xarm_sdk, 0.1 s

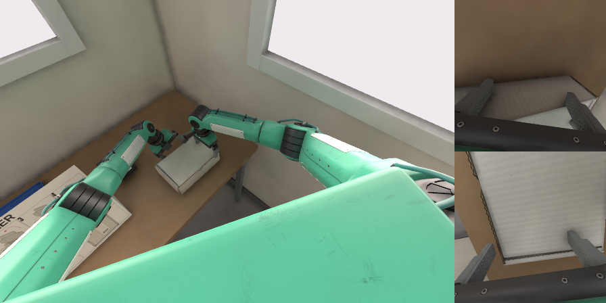R 645 -99 890, -1 -2 -100, 88 48 -2, 110. L 708 40 856, 4 -44 -90, 41 -81 42, 109. Base. Camera 123 -23 1654, 52 -18 -84, -32 -95 0
right.set_servo_cartesian([644.7, -98.8, 889.6, -179.0, 0.7, 118.9])
right.set_gripper_position(848)
left.set_servo_cartesian([708.3, 39.5, 855.9, 155.0, 8.5, 23.0])
left.set_gripper_position(843)
base.move(0.0, 0.0, 0.0)

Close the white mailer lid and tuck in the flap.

right.set_servo_cartesian([645.8, -98.0, 901.2, -178.6, 0.2, 118.4])
right.set_gripper_position(740)
left.set_servo_cartesian([706.6, 54.3, 882.4, 156.5, 6.5, 24.6])
left.set_gripper_position(696)
base.move(0.1, 0.1, 0.0)
